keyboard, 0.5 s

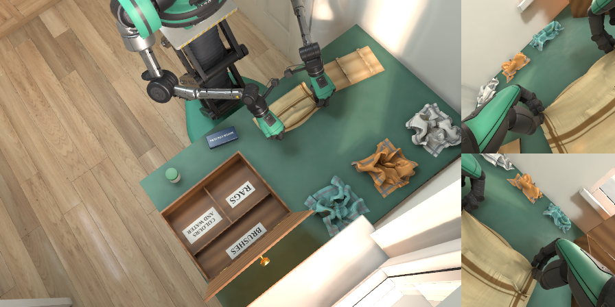R 7 1362 568, -1 100 2, 68 2 -73, 0, tips 16 41 122, 23 54 125, 6 54 124, -10 43 56, -22 42 51. L 176 1370 694, 0 100 1, -49 -1 87, 0, tips 16 -43 122, 23 -57 124, 6 -55 124, -10 -43 56, -22 -42 51. Base. Camera 2203, -11 93 34, 99 12 0

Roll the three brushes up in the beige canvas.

L> a1 r5 middle 0 1 -1
